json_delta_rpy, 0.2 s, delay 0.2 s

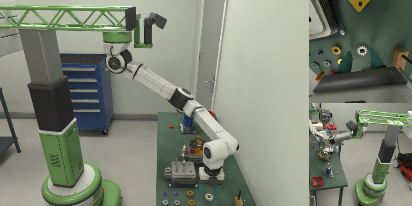R 808 -350 35, 0 0 -100, 99 14 0, 52. Base. Camera 694 -1088 807, -15 89 -44, 99 17 0

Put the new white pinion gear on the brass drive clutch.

{"arm": {"position": {"x": 4.3, "y": 0.2, "z": -10.5}, "grip": 0.42}}
